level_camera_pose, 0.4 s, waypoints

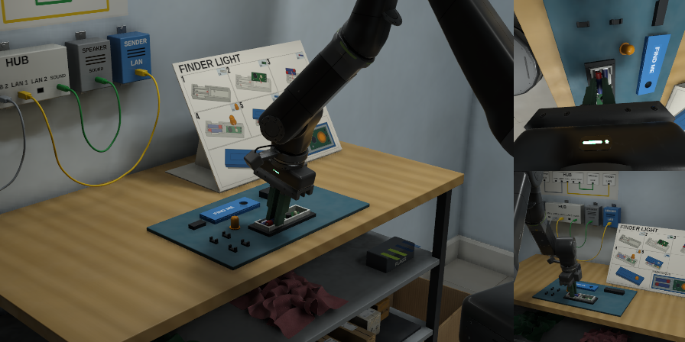R 36 569 1312, -16 97 16, -70 -22 68, 9. Camera 602, 0 34 94, 100 0 0
R509642578484597516430478568009

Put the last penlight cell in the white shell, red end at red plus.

R509643578483597515430478568007
